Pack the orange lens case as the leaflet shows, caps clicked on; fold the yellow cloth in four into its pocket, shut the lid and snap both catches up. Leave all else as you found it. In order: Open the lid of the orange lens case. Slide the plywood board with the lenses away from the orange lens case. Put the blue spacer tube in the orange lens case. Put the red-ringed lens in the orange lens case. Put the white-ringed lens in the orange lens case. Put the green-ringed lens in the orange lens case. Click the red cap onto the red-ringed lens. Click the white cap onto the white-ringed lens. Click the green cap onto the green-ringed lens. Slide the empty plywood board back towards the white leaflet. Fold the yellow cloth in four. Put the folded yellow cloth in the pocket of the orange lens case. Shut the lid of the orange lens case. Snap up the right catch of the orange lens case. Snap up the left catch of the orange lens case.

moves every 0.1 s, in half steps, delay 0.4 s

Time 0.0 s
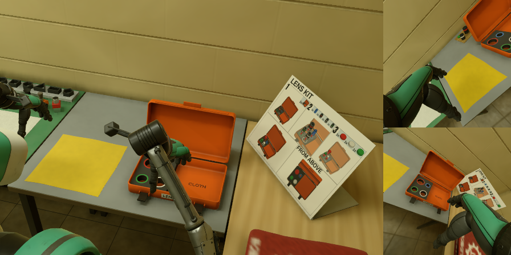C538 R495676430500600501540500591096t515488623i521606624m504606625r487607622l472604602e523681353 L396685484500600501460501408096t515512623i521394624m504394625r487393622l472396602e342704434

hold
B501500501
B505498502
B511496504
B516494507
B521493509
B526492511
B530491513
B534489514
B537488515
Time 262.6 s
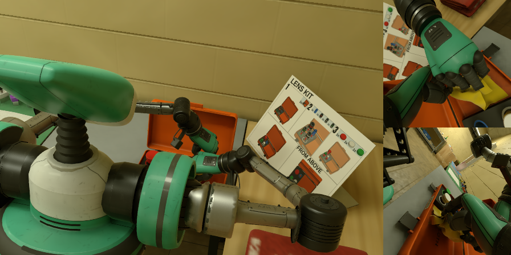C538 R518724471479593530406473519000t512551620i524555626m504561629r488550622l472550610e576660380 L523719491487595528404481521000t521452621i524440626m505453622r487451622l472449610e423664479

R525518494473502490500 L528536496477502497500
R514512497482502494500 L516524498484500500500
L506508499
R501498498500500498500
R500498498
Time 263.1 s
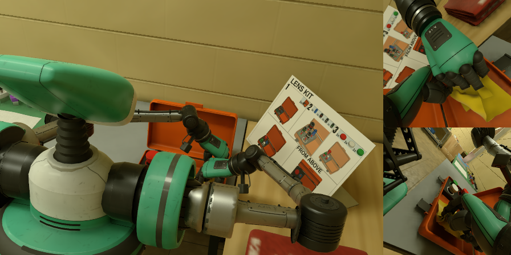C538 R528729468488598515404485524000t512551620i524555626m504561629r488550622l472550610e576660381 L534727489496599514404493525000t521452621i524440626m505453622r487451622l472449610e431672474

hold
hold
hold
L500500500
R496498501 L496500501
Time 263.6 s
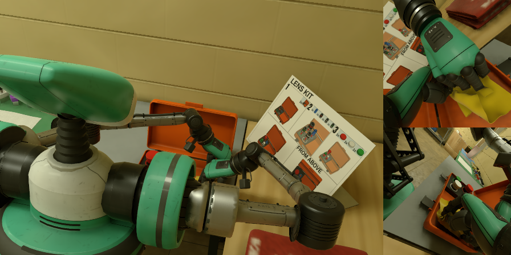C538 R530731467491599508404490526000t512551620i524555626m504561629r488550622l472550610e576662383 L536730488496600506404495526000t521452621i524440626m505453622r487451622l472449610e435674471

R486500503 L486502503
R477500506 L477502506
R473502506 L473502508e471498517
R477500506t507523486i496480491m501482491r500496498l500501500 L477502507t499473484i495524489m500503498l500499500
Rt505509495i496489495m500489494r500502499l499505500 Lt497487493i496515494m500497501r500495500l499494500
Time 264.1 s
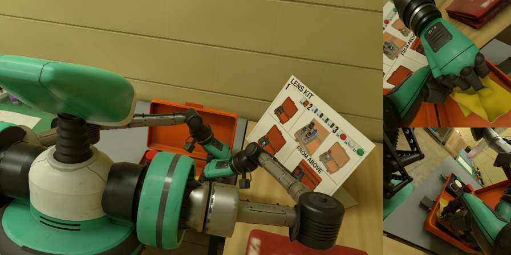C538 R529731468491599508404490526000t512551620i524555626m504561629r488550622l472550610e576662384 L535730488496600506404495526000t521452621i524440626m505453622r487451622l472449610e434675472

R496500499t504489503i498502499m500499496r500511500l499512501 Lt494507501i497503498m500487503r500493499l499491500
Rt506479505i501508500m502503497l500514500 Lt493518504i497497499m500485503r500488500l500489500
Rt506476506i500509500m502502497r500510500l501510500 Lt495521504i498497499m500484503r500492500
R500498500t503482503m501503499r500507500l501506499 Li498495500m500490501r500492500l500493500
Rt500494501i500502500r500504500 Lt499505500i499498500m500497500l500496500
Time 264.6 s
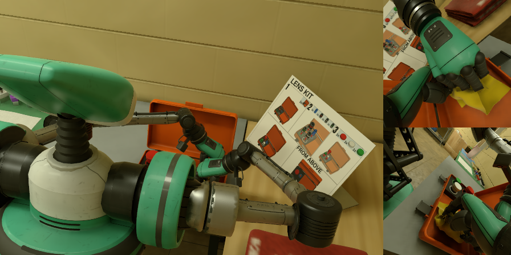C538 R525731469491599508404490526000t510550619i521556625m502562628r488554621l471556610e576663385 L530731490496600507404495526000t520453621i523439626m504450623r487447622l472444609e429675475

Rt500501500
Rt499499500i500503500m500504501r500504500l500504500 Lt500502500i500497500m500498500r500495500l501495500
Rt500497499i500504500m500505500r500505500l500505500 Lt500504500i500495500m500496500r500494500l501494500
Rt500496500m500504500
Rt500498500
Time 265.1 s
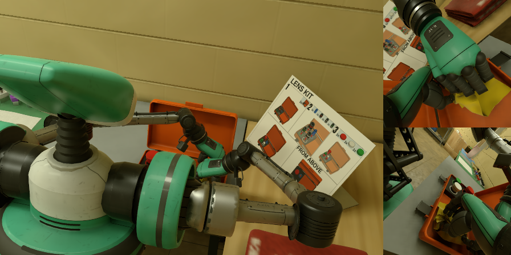C538 R525731469491599508404490526022t515528625i521565625m504564625r488565621l472567609e576663385 L530731490496600506404495526021t515471624i521436625m504435625r487436621l472434610e429675475

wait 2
Ri500501500
R500496500 L500496500
R500486500 L500486498
R499470496 L497468497
R500450492t500499500m500501500r500501500l500501500 L495450495
R504430489 L489432496
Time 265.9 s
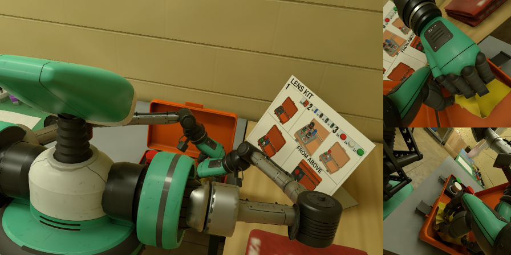C538 R525731469491599508404490526029t515525625i521569625m504569625r488570621l472572609e576663385 L531731490496600506404495526029t514475624i521431625m504431625r487430621l473428610e429675475

R513424487500502500500t500497500i500502500m500503500r500503500l500503500 L474424502t501502500i500499500m500499500r500499500l500499500e469456524
R527434483498510499500 L445430509e440456533
R531450484495520497500t500496500i500504500m500504500r500503500l500504500 L426442516498496500500t500504500i500497500m500497500r500497500l500497500e421468533
R524466490493528496500r500503500 L429454515498484499500
R518478496493534496500t500497500i500504500m500503500r500503500l500503500 L441466512496474499500t500504500i500496500m500496500r500496500l500496500
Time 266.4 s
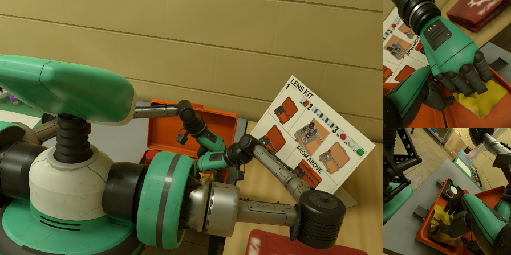C538 R525721467491599508404490526030t515524625i521570625m504570625r488570621l472572609e576660382 L530721489496600507404495526029t514475624i521431625m504431625r487430621l473428610e427671477

R514482499493536496500t500497500i500503500m500503500r500503500l500503500 L451472512496468501500
R516482500493538496500t500497500i500503500m500503500r500503500l500503500e495492479 L455474511494464501500t500503500i500496500m500496500r500496500l500496500
R515482501492538494500 L457474508496462499500t500503500
R513484501493532496500t500498500 L457474508496464499500t500503500i500497500m500497500l500497500
L457476510496464501500r500499500
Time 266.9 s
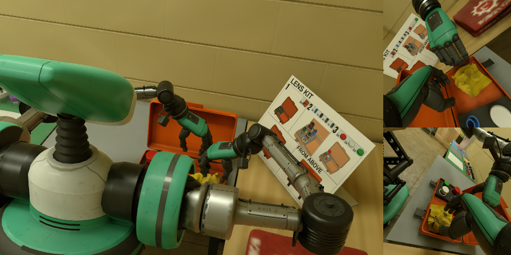C538 R532709464496600505410494544039t515520625i521574625m504574625r488575622l472577609e575653373 L514707491497600506401496516037t515479624i521428625m504427625r487427621l473425610e409663484

L465480508496470501500
R500500500500500498500 L481490505498484500500
R500500500
hold
hold
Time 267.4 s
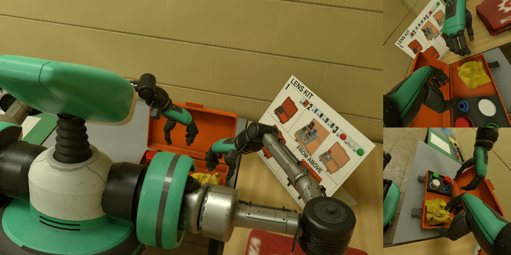C538 R535706464500600500426500567045t515516625i521577625m504577625r488578621l472580609e574651369 L502699494497600500402497480046t515483624i521423625m504423625r487423621l473420610e394657485

R484512512504504493500 L477488489511500502500t500502500i500498500m500498500r500498500l500498500e479478499
R467524526507510488500 L452476480522498505500t500503500r500497500
R455528535510512483500 L434468474530498505500t500503500i500497500m500497500r500496500l500497500
R453530538510512481500 L430468473532498505500
R454532540512512481500 L428466474532498507500t500502500i500498500m500498500r500498500l500498500
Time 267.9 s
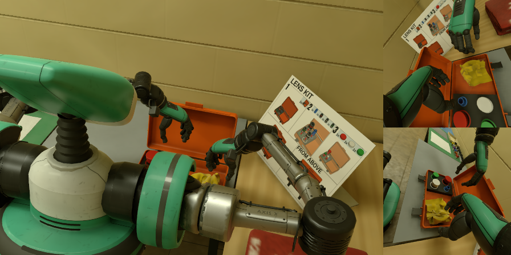C538 R535706465501600500426501567046t515516625i521577625m504577625r488578621l472580609e574652370 L500699494497600500403497476046t515484624i521422625m504422625r487422621l473420610e392656485

R454532540512514481500 L430468473532498507500t500502500i500498500m500498500r500498500l500498500
R453532538512514483500 L437470476529498508500
R453532538512512483500 L446476480524498507500
R457530535512510483500 L468484487515500505500
R464526531510510483500
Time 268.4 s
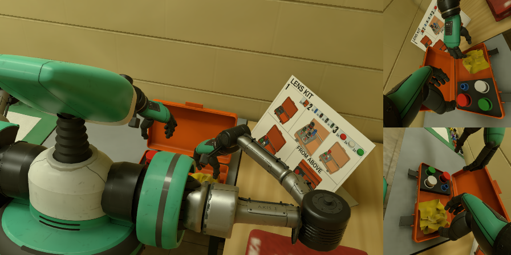C538 R526713473515599506433505574046t515516625i521577625m504577625r488578621l472580609e576657380 L484691489493597524403499474053t515487624i521419625m504419625r487418621l473416610e380648483

R480516519
R492506508503502495500
hold
hold
hold
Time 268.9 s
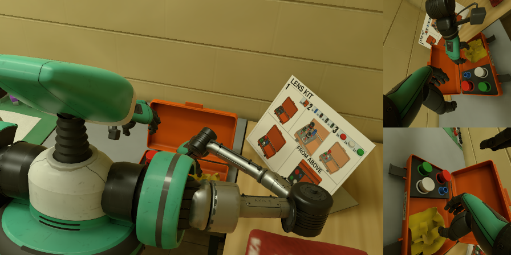C538 R515721482530594513442507582046t515516625i521577625m504577625r488578621l472580609e575669397 L473686485489590541404501473055t515488624i521418625m504418625r487417621l472415610e373644481

hold
R507516504t500501500i500499500m500499500r500496500l501496500e502494500
R514532509t501510499i500495500m500498500
R514538509t500503500i500498500r500498500l500498500
R509536504t500507499i500496500m500498500r500498500l500499500
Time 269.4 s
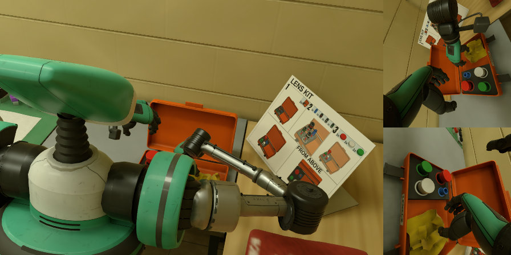C538 R514722484532594514443507582046t515516625i521577625m504577625r488578621l472580609e574670399 L474686485489591541404500473055t515488624i521418625m504418625r487417621l472415610e373644481

R502530501t501519495i499489498m500493499r500499500
R502526500t500501500i500499500m500499500
R500516500t500494501m500499500
hold
hold
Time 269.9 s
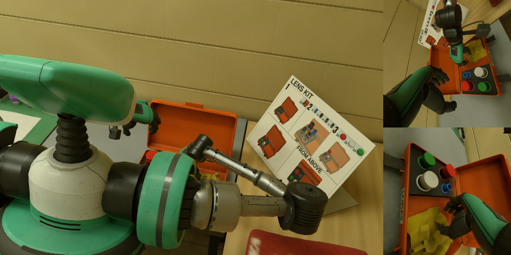C538 R517730485532594514443507582035t515523624i521573625m504575625r488574622l473576609e574671399 L474686485489591541404500473055t515488624i521418625m504418625r487417621l472415610e373644481

hold
hold
Rt500501500i500499500r500499500l500499500
Rt500505500i500495500m500494500r500493500l500494500
Rm500490500r500490500l500490500
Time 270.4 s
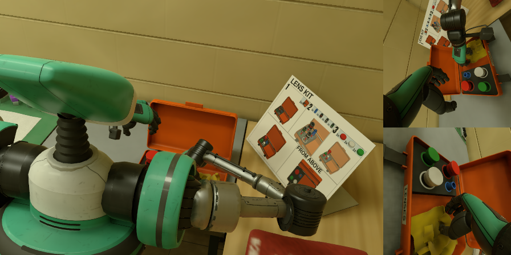C538 R517733485532594514443507582036t515521624i521573625m504573625r488573622l473576609e574672399 L474686485489591541404500473055t515488624i521418625m504418625r487417621l472415610e373644481

Rt500504500i500495500m500496500r500495500l500495500
Rt500504500i500495500m500495500r500496500l500495500
Ri500495500
Rt500504500i500495500m500496500r500497500l500496500
Rt500504500i500495500m500495500r500495500l500495500
Rt500504500i500495500r500495500l500495500
Rt500504500i500494500m500495500r500495500l500495500
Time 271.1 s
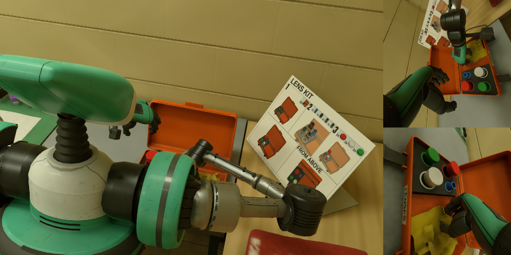C538 R517733485532594514443507582021t515528624i521564625m504564625r488564622l472566609e574672399 L474686485489591541404500473055t515488624i521418625m504418625r487417621l472415610e373644481

Rt500504500i500494500m500495500r500495500l500495500
Rt500504500i500494500m500495500r500495500l500495500
Rt499504500i500494500m500495500r500495500l500494500
Rt499504500i500494499m500495500r500495500l500494500
Rt500505500i500493498m500495500r500495500l500494500
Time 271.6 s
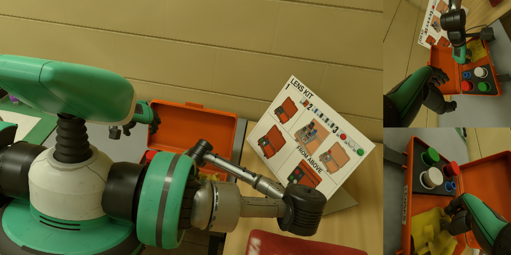C538 R517733485532594514443507582010t515533624i521557626m504558625r488558622l472560609e574672399 L474686485489591541404500473055t515488624i521418625m504418625r487417621l472415610e373644481

Rt500506500m500494500r500495500l501495500
Rt500507500r500496500
Rt501514496i499494498m500496498
Rt504530487i497485494m501491495
Rt506543477i496477489m501487493
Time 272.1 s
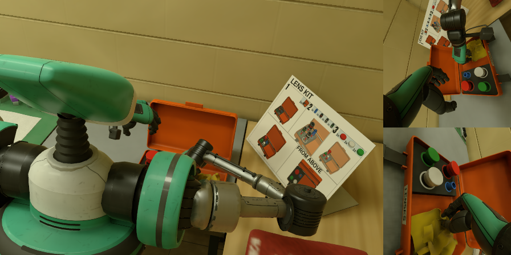C538 R517733485532594514443507582000t514536625i522550625m504551626r488550622l472550610e574672399 L474686485489591541404500473055t515488624i521418625m504418625r487417621l472415610e373644481

Rt506542476i494477488m501487493
Ri492480489
Ri495478488
hold
hold
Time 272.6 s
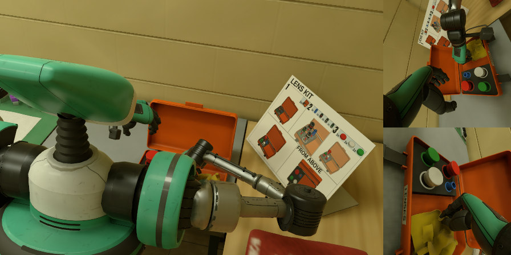C538 R517733485532594514443507582000t515540625i524548625m506550626r488547622l473549609e574672399 L474686485489591541404500473055t515488624i521418625m504418625r487417621l472415610e373644481

R503500495t505531484i497484492m499491494r500503500l499503500
R504500493t503516494i498492497m499496497l499504500
R504500493t502497500i499506500m499506499r500508500l499509500
Rt502499500i499503500m500501499r500504500l500504500
R500496500t503494500i499507499m500507499r500508500l500506500
R499490502t502497500i500503499m500503500r500502500l501502500
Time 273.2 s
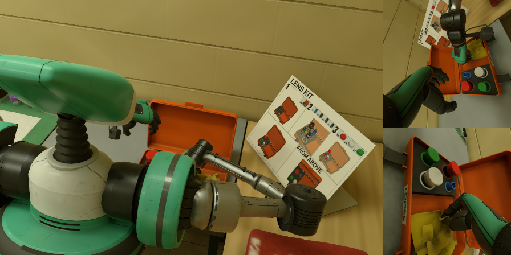C538 R517733485532594514443507582000t513541624i522550626m504551626r488549622l472550609e574672398 L474686485489591541404500473055t515488624i521418625m504418625r487417621l472415610e373644481

R497474505t501492500i500508499m500507500r500507500l500506500
R495460505t500489500i500510500m500510500r500509500l499511500
R497466505t499485500i500514500m500514500r500510500l500511500
Rm500511500r500510500l500509500
Rr500508500l501508500
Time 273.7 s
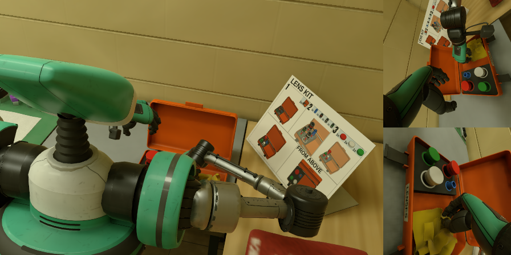C538 R517731484532594514443507582005t516537624i521557625m504557625r488557622l472558609e574671398 L474686485489591541404500473055t515488624i521418625m504418625r487417621l472415610e373644481

Rr500506500
Rt500504500i500499500m500498500r500499500l500499500
R499500502493490504500i500497500m500496500
R496500507485478506500t500506500m500496500r500495500l500496500
R496500511481472507500i500497500m500496500r500496500l500497500
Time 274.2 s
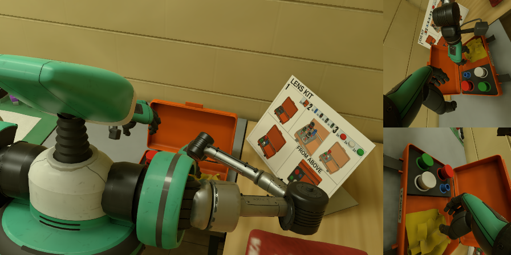C538 R517726485532594514443507582034t515522624i521571625m504571625r488570622l472571610e574670399 L474686485489591541404500473055t515488624i521418625m504418625r487417621l472415610e373644481

R496500509480470509500t500503500i500497500m500496500r500496500l500497500
R496500509480470509500t500502500i500497500
R496502507481472508500t500502500i500497500l500498500
R497510505487482505500i500501500
R501516504t501512497i500496499m500497499
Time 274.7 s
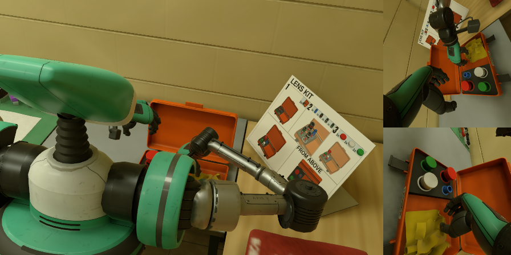C538 R516727486528596510433512573026t515527624i521569625m504567625r488567622l472570610e574670401 L474686485489591541404500473055t515488624i521418625m504418625r487417621l472415610e373644481

R504522501t500501500i500498500m500499500
R504520499t501508498i500496500m500498500
R504514499t499494502i500502501m500501501
Ri500500501
R500500500 L498500500
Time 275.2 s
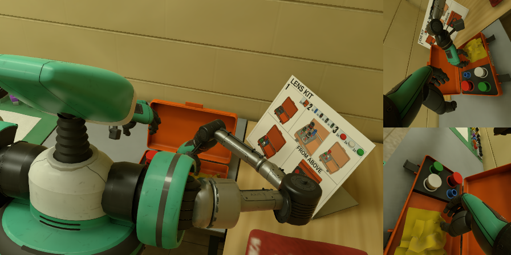C538 R515729488522598501420517557014t515534623i521565624m504563625r488565622l472567610e572672406 L474686485489591541404500473055t515488624i521418625m504418625r487417621l472415610e373644481

Rt500498500
hold
hold
R502500501t500503499i500498499m500499499r500495500l500494500
R505502505t501512497i500493498m500497499r500493500l500493500
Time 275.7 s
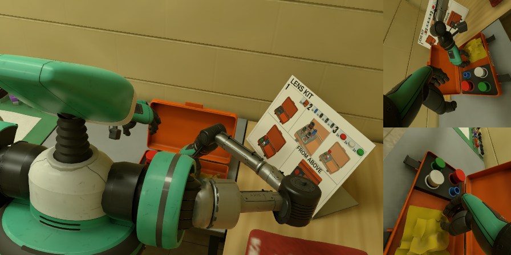C538 R516732488522598501420517558018t515530625i521564626m504564625r488565622l472567610e572672406 L473686485489591541404500473055t515488624i521418625m504418625r487417621l472415610e373644481

Rt500504500i500495500m500495500r500496500l501495500
Rr500494500l501493500
Rt500499502i500498501m500496501r500495500l500494500
Rt500502501i500495500m500495500r500494500l500494499
Rt500504500i500495500m500495500r500494500l500494499
Rt500506500i500494500m500494500r500494500l500494500
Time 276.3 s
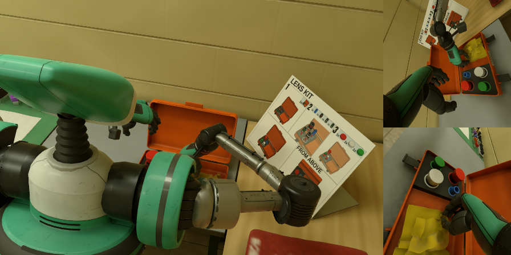C538 R516732488522598501420517558007t515537623i521558625m504560625r488559622l472560610e572672406 L473686485489591541404500473055t515488624i521418625m504418625r487417621l472415610e373644481

Rt500505500i500494500m500495500r500494500
Rt500505500i500494499m500494500
Rt500507499i500493498m500494499
Rt501510497i499493498m501497499
Rt503526489i498485494m501494496
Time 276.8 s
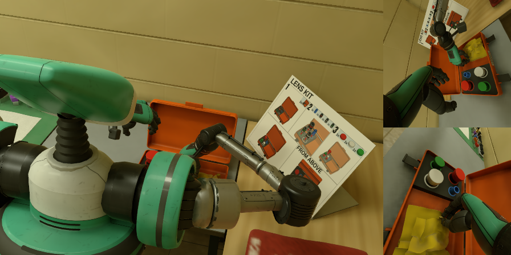C538 R516732488522598501420517558000t515539625i521553626m504553626r487550622l472550609e572672406 L473686485489591541404500473055t515488624i521418625m504418625r487417621l472415610e373644481

Rt506539479i497478489m501490493
Rt507544475i497475487m501488493
hold
Rt508539477
hold
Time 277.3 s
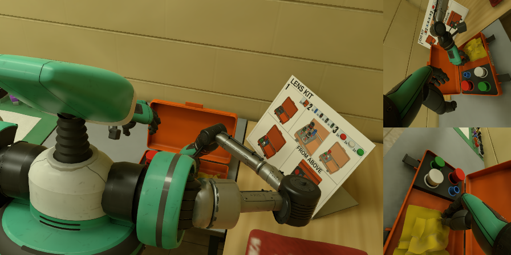C538 R516732488522598501420517558000t514539625i521551626m504550626r487547622l472549609e572672406 L473686485489591541404500473055t515488624i521418625m504418625r487417621l472415610e373644481

hold
R500476498
R499452496
R499438496
R499438496
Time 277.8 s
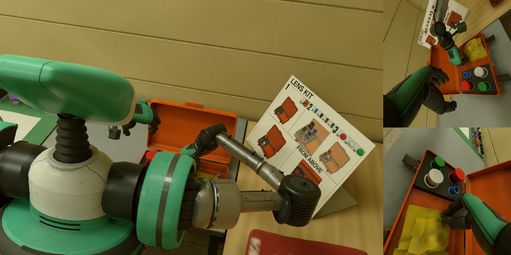C538 R516732488522598501420517558000t514543624i522548625m505551626r487547622l472549609e572672406 L473686485489591541404500473055t515488624i521418625m504418625r487417621l472415610e373644481

R499438496
R501434498500496502500e504476499
R506426501499490506500
R511414504498484509500
R514408505496482511500
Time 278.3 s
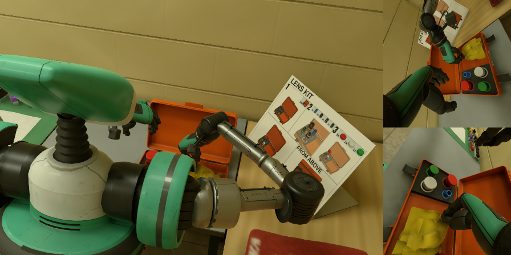C538 R516717488522598502420517558000t514543624i522548625m505551626r487547622l472549609e573668405 L473686485489591541404500473055t515488624i521418625m504418625r487417621l472415610e373644481

R514406507496482511500
R512410509496482509500
R511412510498484509500
R510416508496486507500
R508420508496488507500e490478535
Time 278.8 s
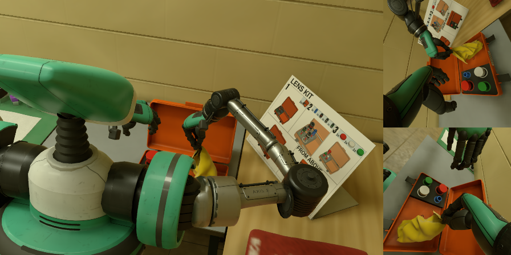C538 R518698488515599503413512548000t514543624i522548625m505551626r487547622l472549609e574664406 L473686485489591541404500473055t515488624i521418625m504418625r487417621l472415610e373644481

R507422511495488505500e489474533
R507422511495488505500
R507426511495488505500
R506436509497490505500
R503460505499494502500
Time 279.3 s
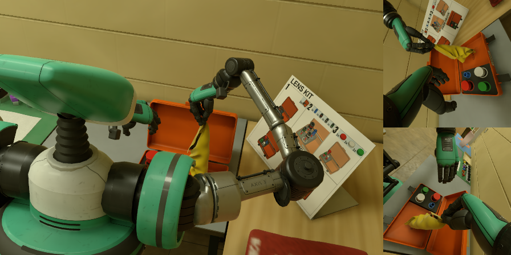C538 R521676490507600502407506536000t514543624i522548625m505551626r487547622l472549609e572660413 L473686485489591541404500473055t515488624i521418625m504418625r487417621l472415610e373644481

hold
hold
hold
hold
hold
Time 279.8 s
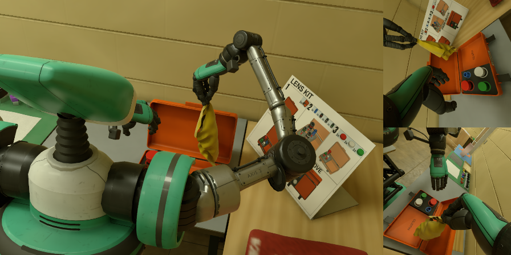C538 R522661492503600499404504528000t514543624i522548625m505551626r487547622l472549609e568654422 L473686485489591541404500473055t515488624i521418625m504418625r487417621l472415610e373644481

hold
hold
hold
hold
hold
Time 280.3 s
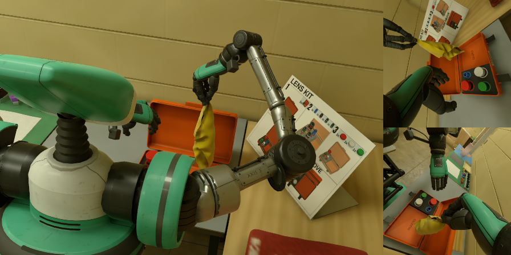C538 R522661492504600499404504528000t514543624i522548625m505551626r487547622l472549609e568654422 L473686485489591541404500473055t515488624i521418625m504418625r487417621l472415610e373644481

hold
hold
hold
hold
hold
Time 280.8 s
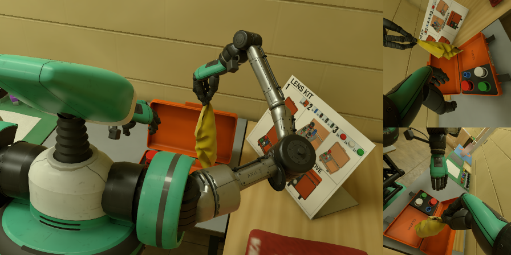C538 R522661492504600499404504528000t514543624i522548625m505551626r487547622l472549609e568654422 L473686485489591541404500473055t515488624i521418625m504418625r487417621l472415610e373644481

hold
hold
hold
hold
hold
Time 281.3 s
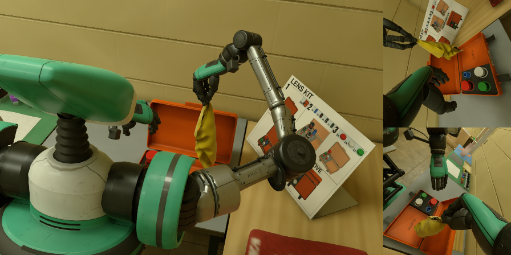C538 R522661492504600499404504528000t514543624i522548625m505551626r487547622l472549609e568654422 L473686485489591541404500473055t515488624i521418625m504418625r487417621l472415610e373644481

hold
hold
hold
hold
hold
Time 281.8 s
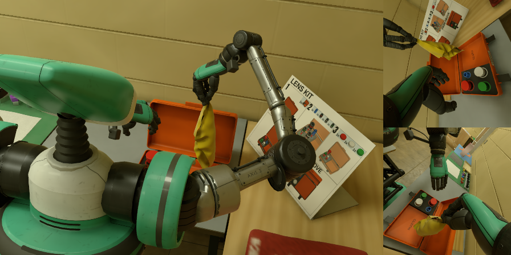C538 R522661492504600499404504528000t514543624i522548625m505551626r487547622l472549609e568654422 L473686485489591541404500473055t515488624i521418625m504418625r487417621l472415610e373644481

hold
hold
hold
hold
hold
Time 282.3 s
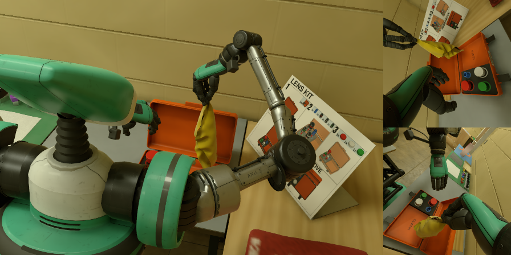C538 R522661492504600499404504528000t514543624i522548625m505551626r487547622l472549609e568654422 L473686485489591541404500473055t515488624i521418625m504418625r487417621l472415610e373644481

hold
hold
hold
hold
hold
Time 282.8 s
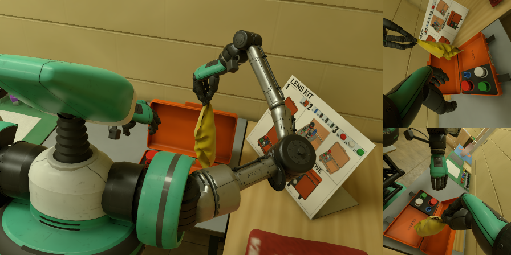C538 R522661492504600499404504528000t514543624i522548625m505551626r487547622l472549609e568654422 L473686485489591541404500473055t515488624i521418625m504418625r487417621l472415610e373644481

hold
hold
hold
R466492496502504500500 L472514511502506500500t500501500i500499500e462504486
R430486492506510499500 L440528523502512500500t500503500i500498500m500498500r500498500l500498500
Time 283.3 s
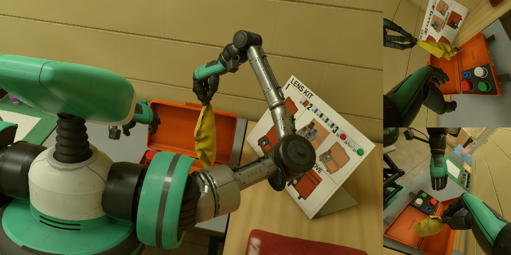C538 R522661492504600499404504528000t514543624i522548625m505551626r487547622l472549609e568654422 L473686485489591541404500473055t515488624i521418625m504418625r487417621l472415610e373644481

R401480491509514496500 L413540531504516499500t500504500i500496500m500496500r500496500l500497500
R391480493511516495500 L403546535504518499500t501502500i500498500m500498500r500498500l500498500
R391484501510516498500e479480534 L402548538504518501500t501504500i500496500m500496500r500497500l500497499
R395490508510514498500 L404546537504518501500t500502500i500498500m500498500l500498499
R397496518510514498500 L404548537504518501500t500504500i500496500m500496500r500496500l500497499
R395500527508512498500 L406548537506518501500t500502500i500498500m500498500r500498500l500499500
